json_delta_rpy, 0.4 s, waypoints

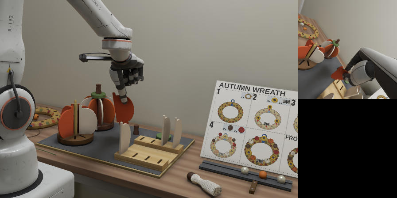R 607 8 1010, 24 -4 -97, 87 45 19, 0, tips 22 55 176, 24 77 178, 9 64 89, -14 60 80, -31 59 72. Base. Camera -471 -625 1365, 86 43 -27, 46 -89 5

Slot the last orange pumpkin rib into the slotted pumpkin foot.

{"arm": {"position": {"x": -26.3, "y": 86.8, "z": -27.0}, "rotation": {"roll": 5.0, "pitch": 5.3, "yaw": -25.1}, "thumb": {"thumb_x": 1.6, "thumb_y": 13.9, "thumb_z": -4.5}, "index": {"index_x": 1.9, "index_y": -13.7, "index_z": -5.2}, "middle": {"middle_x": 0.0, "middle_y": 0.0, "middle_z": -0.2}, "ring": {"ring_x": -0.2, "ring_y": 0.3, "ring_z": -0.4}, "little": {"little_x": 0.5, "little_y": 0.0, "little_z": 0.0}}, "base": {"forward": -0.2, "left": 0.0, "turn_left": 0.0}}
